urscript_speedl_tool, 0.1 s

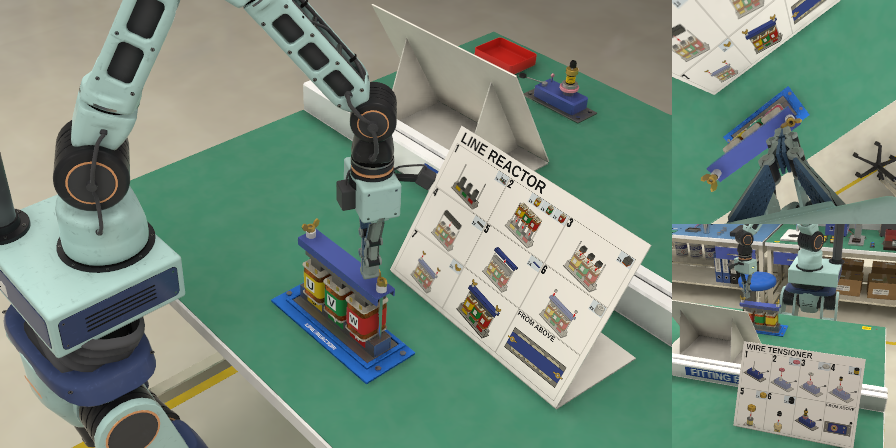R 58 980 1177, 1 100 -1, 29 -1 -96, 0. Base. Camera 1165, 0 61 80, 100 0 0

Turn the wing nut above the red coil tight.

speedl(in_tool([0.089, 0.013, -0.003, 0.02, 0.01, -0.61]), a=5)
rq_move(255)
set_base([0.000, 0.000, 0.00])
